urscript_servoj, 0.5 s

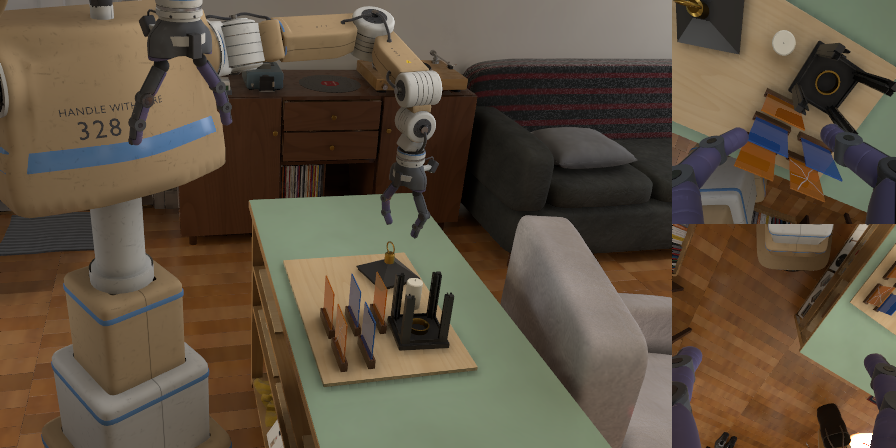R joints 150 -12 -118 67 -85 68 66, 344 -52 607, 0 0 -100, 0 100 0, 126, tips 0 -74 146, 0 74 147. L joints 109 74 -128 99 -70 3 -67, 309 512 257, -1 0 -100, 100 -2 -1, 58, tips 0 38 146, 0 -37 147. Torso joints 642. Base. Camera 1147 -553 939, -62 64 -46, 69 72 6
servoj([2.6124, -0.2044, -2.0627, 1.1738, -1.4761, 1.1948, 1.1537]) # right
rq_move(0) # right
set_thumb([0.000, -0.074, 0.146]) # right
set_index([0.000, 0.074, 0.147]) # right
servoj([1.9055, 1.2850, -2.2366, 1.7198, -1.2202, 0.0452, -1.1771]) # left
rq_move(138) # left
set_thumb([0.000, 0.038, 0.146]) # left
set_index([0.000, -0.037, 0.147]) # left
set_torso([0.642])
set_base([0.000, 0.000, 0.0000])

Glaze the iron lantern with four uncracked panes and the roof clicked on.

servoj([2.6117, -0.2028, -2.0612, 1.1747, -1.4778, 1.1935, 1.1528]) # right
servoj([1.6104, 1.2521, -2.1756, 1.3570, -1.0095, 0.1275, -1.0871]) # left
rq_move(137) # left
set_base([0.000, 0.000, -0.0006])
